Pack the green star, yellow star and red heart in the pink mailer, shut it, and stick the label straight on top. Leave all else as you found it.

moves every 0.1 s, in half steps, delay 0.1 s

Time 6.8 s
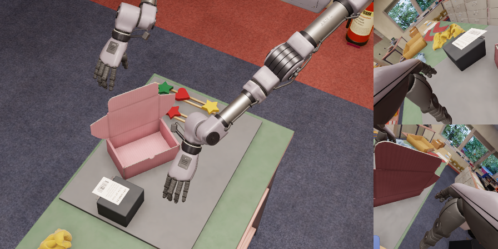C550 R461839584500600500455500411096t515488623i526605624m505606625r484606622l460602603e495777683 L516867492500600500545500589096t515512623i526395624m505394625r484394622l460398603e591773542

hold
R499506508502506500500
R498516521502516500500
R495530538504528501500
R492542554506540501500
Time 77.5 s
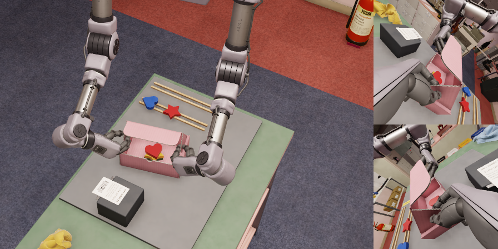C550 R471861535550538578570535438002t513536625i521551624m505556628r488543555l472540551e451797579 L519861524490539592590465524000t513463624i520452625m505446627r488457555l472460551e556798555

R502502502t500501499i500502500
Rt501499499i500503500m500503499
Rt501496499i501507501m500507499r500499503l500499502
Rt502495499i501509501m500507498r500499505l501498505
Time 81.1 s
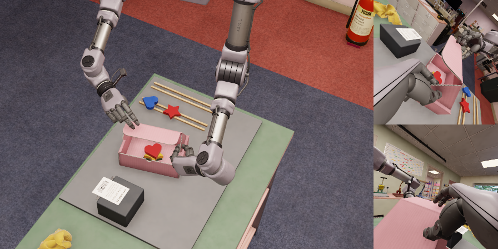C550 R478845538563561452505435424066t517506624i524587626m505588625r489540566l473537559e457789646 L518861524490539592590465525000t514463624i521451625m505445627r488457555l472460551e556798555

Lt500501500i500499500m500499500
hold
Rt497500500 Li500499500
Lt501500500i500499500m500499500
Rt496500500 Lt501502499i500497500m500498499
Lt501506500i501492501m500492499r500501503l500501502
Lt501508500i501489501m500493499r500502506l501502505
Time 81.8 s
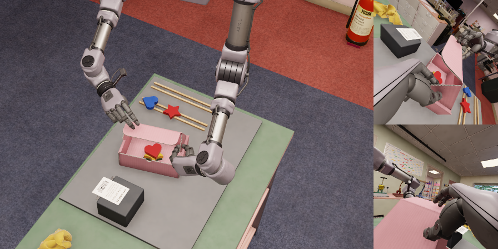C550 R479845538563561452505435424066t516506625i524587626m505588625r489540566l473537559e457789646 L518861524489539591590465525005t514466624i521449625m505442627r488457555l472460551e556798555

Lt501506500m500496499r500502508l501502506
Lt500501500m500500499r500502506l500501505
Lt500497501r500501504l500500504
L500500498t500499500i500497499m500499500r500500503
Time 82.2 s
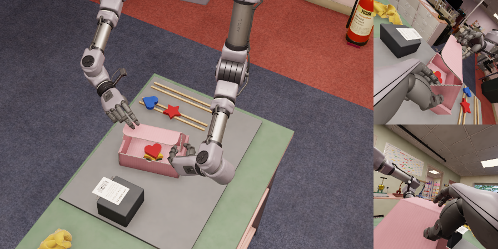C550 R479845538563561452505435424066t516507625i524587626m505588625r489540566l473537559e457789646 L518861524489539591590465525020t515473624i522438626m505436625r489460563l473462557e556798556

Rt496499499 L496500487492500501500t500502500i501495500m500496500
L493500471482500503500
L490498457474500505500
L489498451473500507500
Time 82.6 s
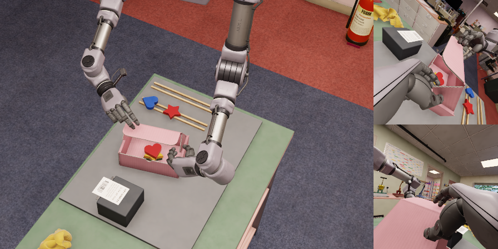C550 R479845538563561452505435424066t515506624i524587626m505588625r489540566l473537559e457789646 L517861521489544589590467527024t515473624i522434626m505434625r489460566l473462559e555798555

L504492453467500508500
L525484461463500509500t500498500i500503500m500501500
L554480484461496511500t500495500i499506500m500505500
L569482510465492519500t500495500
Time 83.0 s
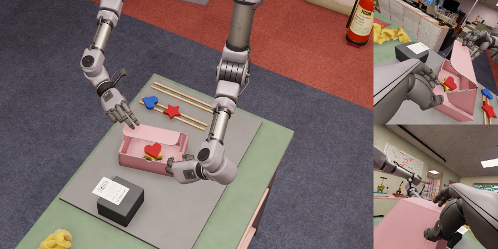C550 R478845538563561452505435424066t515506624i524587626m505588625r489540566l473537559e457789646 L518860511486562577592479533025t515473624i522434626m505433625r489460566l473462559e558798555

R500502500498500500500 L569496546473486529500t500495500m500505500
L557512577483480542500i500503499m500501499
Rt497500501 L546518606488476547500t501492498i500505499m500503499r500500498l500500499
L534514618490472547500t500499500i500500499m500501500r500501500l500501500
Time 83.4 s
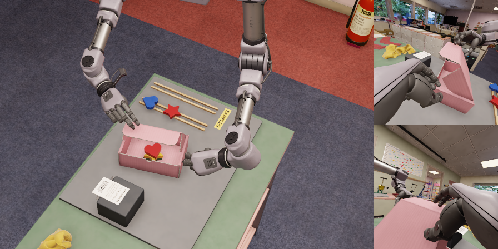C550 R478845538563561452505435424066t515506624i524587626m505588625r489540566l473537559e457789646 L530859518467572561590504543014t515467624i522439626m505438625r489460566l473462559e579799571

L516512621489470543500t500497499i500501500m500502500r500500499
L504514621489466541500t500503501i500497501m500500501r500500501
L489520616486462533500
L473528609483456528500i500499500
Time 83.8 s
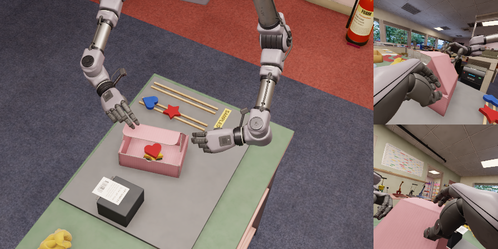C550 R478845538563561452505435424066t515506625i524587626m505588625r489540566l473537559e457789646 L533862542435561546574534558009t515464624i522441625m505440625r489460565l473463559e595792593

Rt497500499 L454534596481454518500
L439540580479452510500
L418544562482452503500
L401548547484450499500
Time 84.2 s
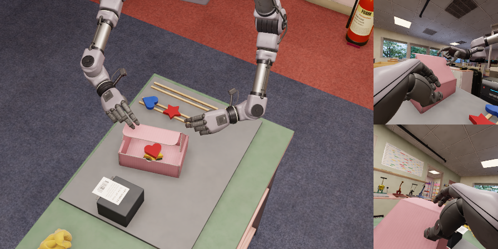C550 R479845538563561452505435424066t514506624i524587626m505588625r489540566l473537559e457789646 L525868560418555514547551572012t515466624i522440625m505440625r489460566l473463559e589788610

Rt498499500 L391544528489454494500
L389538516493460493500t500499500i500501500m500502500
R500500498 L412530498497474494500t500495500i500504500m500505500
L440526481497484494500i500505500m500505500
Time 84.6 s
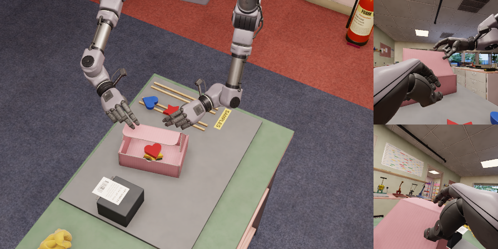C550 R478845538563561452505435424066t515506624i524587626m505588625r489540566l473537559e457789646 L504877567419557483523557579012t515466624i522440625m505440625r489460566l473463559e569791615

L472520470t500495500i500505500m500506500
L487516472t500496500i500505500m500506500
Rt499501500 L498510480t500496500i500505500
Lt500498499i500501499m500502499
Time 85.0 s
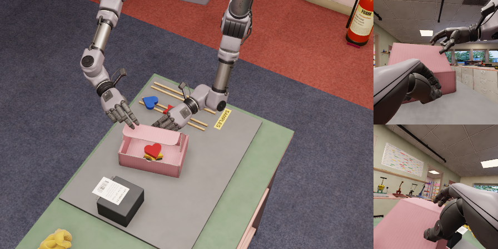C550 R478845538563561452505435424067t514505624i524587626m505588625r489540566l473537559e457789646 L496881562422558476518557580000t515461624i521446625m505447626r489460566l473463559e562794608

Lt500491497i500505498m500504498r500500499l500499499
Lt501484494i499508497m500508496r500500497l500500498
R500500498500500500500t500502500i500499500m500499500 Li499509497l500500497
R497502494508498499500t501503500m500498500 L500500498t501495499i500504499m500502499r500500497
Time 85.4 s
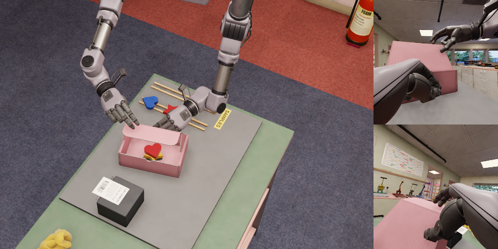C550 R478845538563561452505435424067t514505624i524587626m505588625r489540566l473537559e457789646 L496882561422558476519557580000t515457624i521448625m505451625r489460565l473462558e561795607

R494506491518496497500t501508500i500497500m500496499r500500498l500501498 Lt501498499i500503499m500501500r500500497l500500498
R496508487526496495500t501512500i500494500m500494499r500500497l500500497 L497500496500498500500t500498499i500502499m500501500r500500497l500500498
R496512489530498495500t500507500i500497500m500496500 L497500494m500501500r500499498l500499498
R498514490531500494500r500500497l500500498 Lm500501499
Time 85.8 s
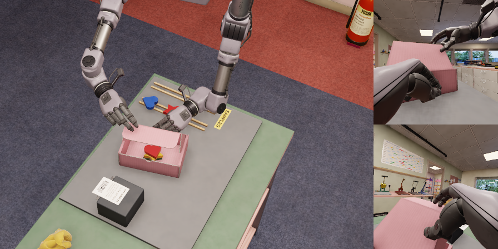C550 R478846537565564460506443418060t516510624i524584626m505586625r489540564l473538558e458790644 L496882561422558476519557580000t515458624i521448625m505451625r489460561l473463555e561795607

R498514490530500495500t499501500m500498500l500501498 L499498494l500499500
R499514492526500497500t499499500r500500499l500501500
R499512492522498498500t499498500m500497500r500500503l500500502
R499510494520498498500i500499500r500500505l500499504
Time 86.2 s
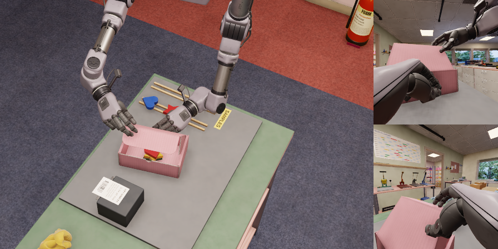C550 R477849536568568474504461408055t516514624i524583625m505586625r489540561l473538555e462792640 L495882560422558476518557580000t515458624i521448625m505451625r488459560l473462554e561795607

R499512494520498496500t500499500m500500501
R500514498520498496500t500503500m500499500 Lr500500501
R500512498520496498500t500508500i500497500m500496500r500500499l500500499 Lt501496499i500503499
R499512496520496498500m500495499r500500497
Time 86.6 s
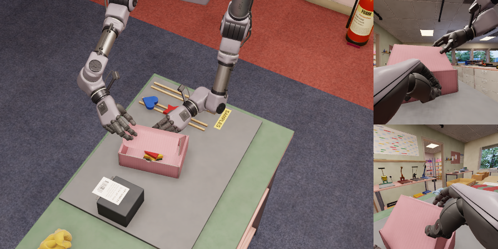C550 R477851535570569484504473404056t515513624i524582625m505587626r489540566l473537559e463793636 L495882560422558476518557580000t515458624i521448625m505451625r488459560l473461555e561795607

R499514496518498497500l500500498
R499514496518498497500t500503499m500495499r500500497l500501498 Lt500496499
R499514496518496497500t500504499i500496500m500493500r500501498
R501516496518496499500
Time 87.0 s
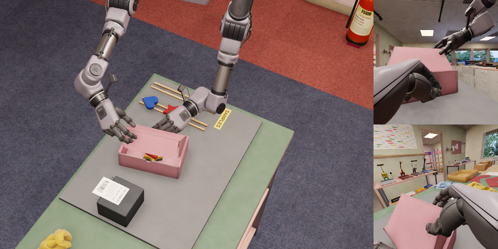C550 R477853534572569493505485401050t516518625i524581626m505586625r489540563l473538557e464795632 L495882560422558476518557580000t515458624i521448625m505451625r488459561l473461555e561795607

R499516496516496499500l500500499
R500514498518496497500t499503500m500496500
R500514498518496497500
R502512502516496499500i500496500
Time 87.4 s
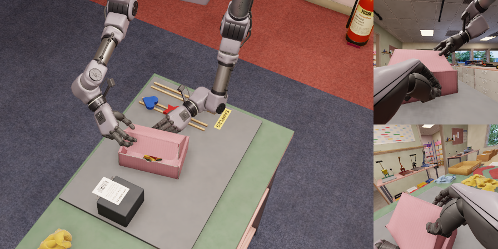C550 R476855533574568503507496400047t516519624i523580626m505583625r489541561l473538556e463797627 L495882560422558476518557580000t515458624i521448625m505451625r488459561l473461555e561795607

R503510504514494501500
R503508508512492500500
R503508508510492500500
hold
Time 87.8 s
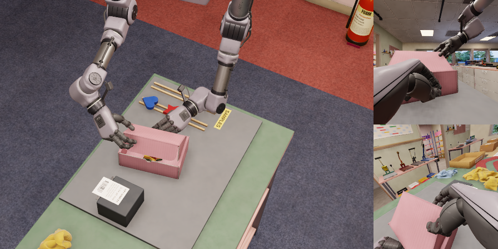C550 R476856533574566511510505401045t515521624i523580626m505582625r489541561l473538556e463798623 L495882560422558475518557580000t515458624i521448625m505452624r488459561l473461555e561795607

Rt499500500
hold
hold
R503510504510498498500
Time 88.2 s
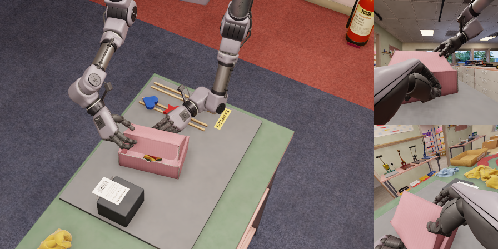C550 R476856533574566514511507401044t515521624i523580626m505581625r489541561l473538556e463798622 L495882560422558475518557580000t515458624i521448625m505452624r488459561l473461555e561795607

R502518500516498497500
R501524494522498496500
R501528494526498495500
R501530494528498495500
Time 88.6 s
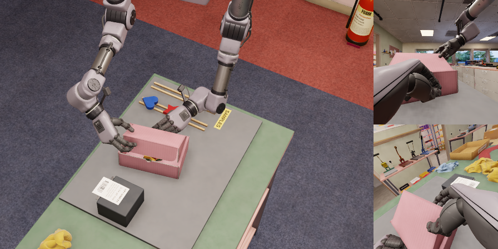C550 R476859532575563521512518402044t515521624i523580626m505581625r489541561l473538556e462799619 L495882560422558475518557580000t515458624i521448625m505452624r488459561l473461555e561795607

R501528496528498495500m500499500
R500526498524498496500
R502522500520498496500
R502516500510498498500
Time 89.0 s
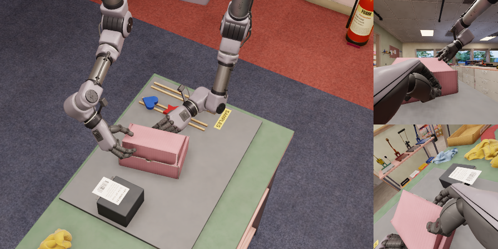C550 R476863530578555531513533407044t515521624i523579626m505581625r489541561l473538556e460800610 L495882560422558475518558580000t515458624i521448625m505452624r488459561l473461555e561795607

R502512500500500498500i500497500
R502508500490502500500t500501500i500499500
R502504500486504503500t500501500i500501500m500501500
R504502499480504504500t499501500i500501500
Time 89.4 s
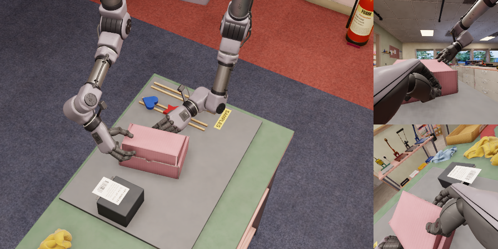C550 R475864529578555529512532406047t516518624i523579626m505581625r489541561l473538556e459800608 L495882560422558475518557580000t515458624i521448625m505452624r488459561l473461555e561795607

R504502499474506503500
R502504498470508503500t498502500i500501500m500501500
R502506498468508504500t497502500i500503500m500503500
R501506496466508504500t497497500i501506500m500506500r500500501l500500501
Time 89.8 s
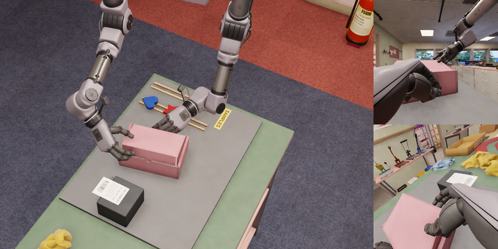C550 R475864528577561516507517402052t518515625i524580626m505582625r489541561l473538556e460800613 L495882560422558476518557580000t515458624i521448625m505451625r488459561l473461555e561795607

R501506496466508504500t496497499i500503500m500503500r500499502l500500502
R500508498468508504500t495494499i500504500m500504500r500499503
R500508498470508503500t495495499l500500502
R500510498472508505500t494492499i501506499m500506500r500500502l500500502
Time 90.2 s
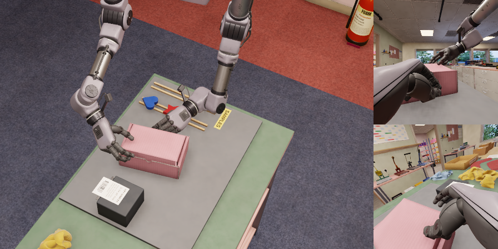C550 R475865526576565499502497400062t518509624i524586626m505587625r489540564l473538557e459799618 L495882560422558476518557580000t515458624i521448625m505451625r488459561l473461555e561795607

R500510498474506505500t494494500i500502500m500503500
R498512500480506504500t494492500i500505500m500505500r500500501
R498512502486504503500t493490499i501506500m500507500r500500501
R501510504490502502500t493489499m500505500
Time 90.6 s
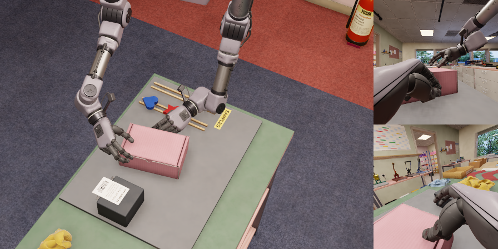C550 R475866525574566486497482402073t517504624i525591626m505593625r489540565l473538559e458799621 L495882560422558476518557580000t515458624i521448625m505451625r488459561l473461555e561795607

R501508504t493489498i500502500m500502500
Rt493490498m500499500
Rm500498500
Rt492490498m500498500
Rt492489498
R501506506t495496499i500499500m500498500 L500500502
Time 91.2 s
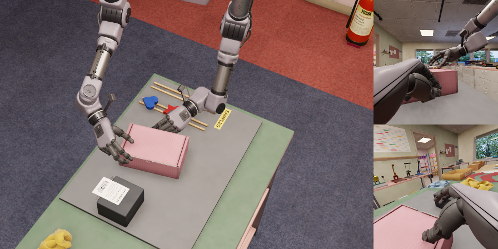C550 R475867524574565484497480402078t516501625i525594626m505595625r489540566l473538559e458799621 L495882560422558475518558580000t515458624i521448625m505452624r488459561l473461555e561795607

R501494508t498503499i500495500m500495500 L502490512
R501478508t498507499i499492500m500492500 L507476525
R498460502494494503500t500511500i499490500m500490500 L518454531
R493450495489488508500t501512500i499490500m500490500 L531436523498502500500
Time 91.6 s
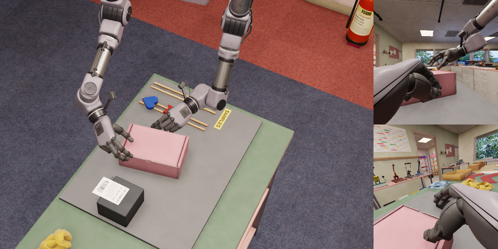C550 R475864526574566484497480402068t514505624i524588626m505588625r489540566l473538559e459798623 L496878563422558476518557580000t515458624i521448625m505451625r488459561l473461555e562793611

R486458490482480515500t500512500i499489500m500489500 L546432508489514498500t500499499i500500499m500498500r500500501l500500501
R481474487477474520500t500510500i499489500m500489500 L557444500481526497500t500505500i500495500m500493500r500501503l500501503
R479480484474468523500t500510500i499489500m500489500 L566454492475536494500t500509500i501492500m500489500r500501505l500501504
R479484486474468523500t500509500i499494500 L566464492473540495500m500491501l500501504
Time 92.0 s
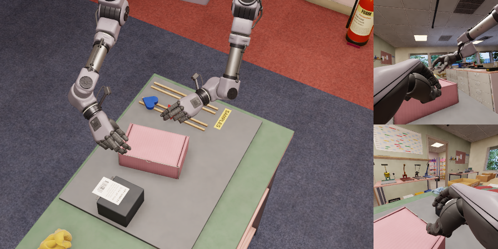C550 R471857524568572486515468406040t515519624i523574626m505575625r489540566l473538559e456798623 L506866565421558481529563572000t515460624i521445625m505446625r489460563l473462557e571786623

R482486489479474520500t500502500i499494500m500495500 L566470492470544493500
R488488490484480515500t500503500m500496500 L566470492470544493500
R493494495491488508500t500501500m500498500 L567468490472546493500
Rt501509498i500495498m500496498r500500498l500500499 L566468492474546492500
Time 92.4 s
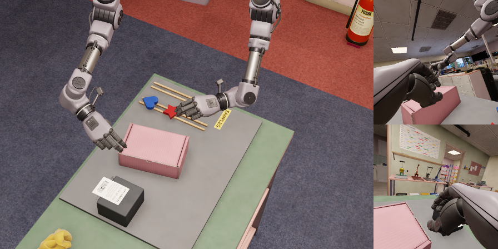C550 R468854521560579487535459416027t515525624i522567626m505568625r489540566l473538559e451799619 L520859563420559493550574545012t515467624i522440625m505439625r489460566l473463560e586785619

Rt500502500i500499500m500499500r500499500l500499500 L563468491474546491500
Rt500503500i500498500m500498500r500499500 L562468493474544491500
Rt500506498i500497499m500497499r500500498l500500498 L563466491474546491500
Rt500499500i500501500m500501500r500501500l500500501 L561468491476544492500
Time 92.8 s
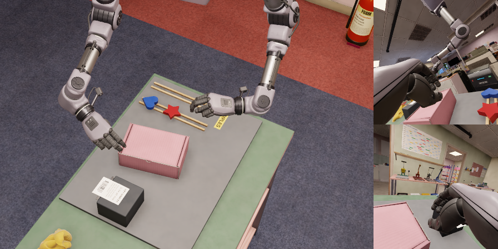C550 R468854521560579487536459416021t515529624i522565625m505565625r489539566l473537559e450799619 L533853562424564507565575512013t515467624i522439625m505439625r489460566l473463560e601782611

Rt500497501l500500501 L552472493479538494500
Rr500500502 L542478494483532495500
L522488498491518496500
L508496499
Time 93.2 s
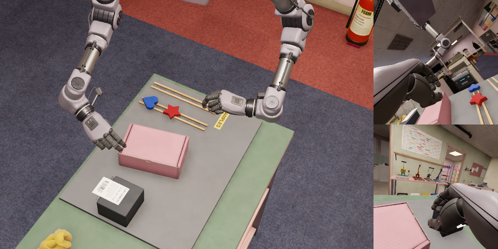C550 R468854522560579487536459416023t515528624i522566625m505566625r489540566l473537559e450799619 L543847561430569517568572485013t515467624i522439625m505439625r489460566l473463560e611779603

L500500502500500500500
hold
B501500500
B508498500
B522495500
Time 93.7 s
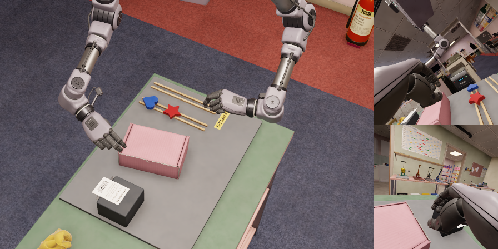C550 R468854521560579487536459416024t515527625i522566625m505567625r489540566l473537559e450799619 L544847561430570517568572484013t515467624i522439625m505439625r489460566l473463560e612778602

R497498496498500500500 B538492500
B552489500
B558487500
R500500498 B557487501
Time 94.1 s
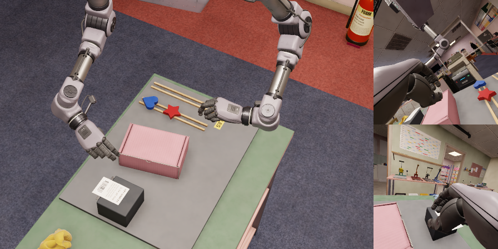C550 R462854510560579486536458416024t515527625i522566625m505567625r489540566l473537559e444799607 L538847549430570517568572484013t515467624i522439625m505439625r489460566l473463560e606778590

B551489501
B539492500
B524495500
hold
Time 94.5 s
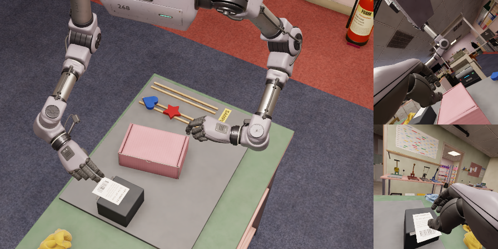C550 R452854489560579487536458417024t515527625i522566625m505567625r489540566l473537559e435799587 L528847529430570517568572484013t515467624i522439625m505439625r489460566l473463560e596778571

hold
hold
hold
hold
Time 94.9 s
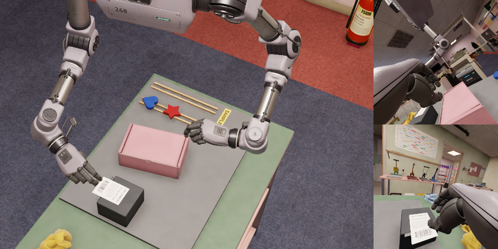C550 R451854488560579487536459416024t515527625i522566625m505567625r489540566l473537559e434799585 L527847528430570517568572484013t515467624i522439625m505439625r489460566l473463560e595778569

hold
R494508503492494501500
R491518508482486501500
R484528515472480503500
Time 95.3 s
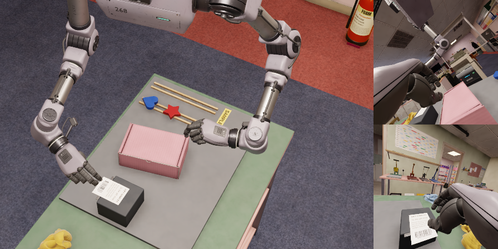C550 R451855488560579486537457418024t515527625i522566625m505567625r489540566l473537559e433799585 L527847528430570517568572484013t515467624i522439625m505439625r489460566l473463560e595778569

R483532517468476504500
R479536520464474503500
R479534518462474503500
R477534518462476503500
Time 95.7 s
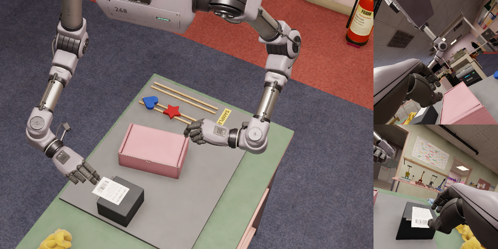C550 R448861491561577479550442436024t515527625i522566625m505567625r489540566l473537559e424799582 L527847527430570517568572484013t515467624i522439625m505439625r489460566l473463560e595778569

R479534520462478503500
R483528517468482502500
R486522513476486502500
R491512508486490501500
